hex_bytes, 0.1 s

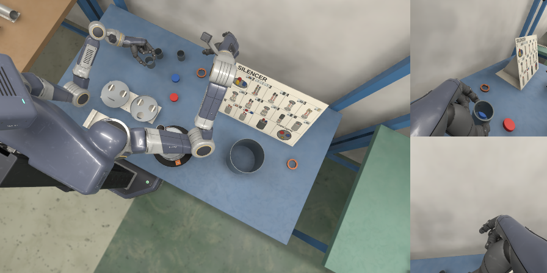R 43 839 497, -43 77 48, 74 -1 68, 58, tips 15 -3 124, 15 96 126, 6 44 74, -10 40 66, -21 39 60. L -249 1077 552, 41 71 -57, -81 -1 -59, 22, tips 15 -21 124, 15 -71 125, 6 -45 62, -10 -42 56, -22 -42 51. Base. Camera 1260, 1 98 18, 100 -1 0

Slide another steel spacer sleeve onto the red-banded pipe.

80080080080080080067A8008008008008008008008008008008008008008008009118578577AC80E869EC9800800800800800800800800800800800800800800800800800800
